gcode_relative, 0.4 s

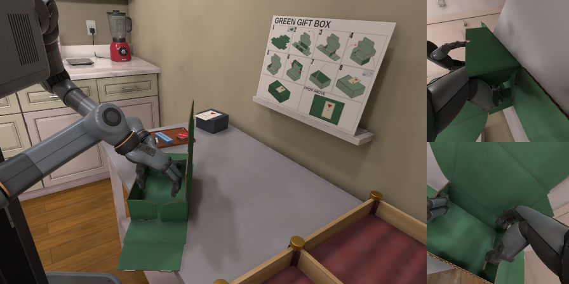R 430 -10 98, 2 2 -100, 100 0 2, 71, tips 17 4 124, 28 91 125, 6 92 124, -17 93 121. L 449 168 37, 87 7 -49, -7 100 1, 0, tips 18 -39 122, 24 -53 125, 6 -52 124, -13 -50 121. Base. Camera 559 -601 529, 2 89 -45, 100 0 4

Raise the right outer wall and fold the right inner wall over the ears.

T1 G91 G1 X-4.1 Y-32.7 Z4.1 A2.5 B-3.7 C15.0 S75.1
T1 M100 (ring) -0.1 1.6 0.3
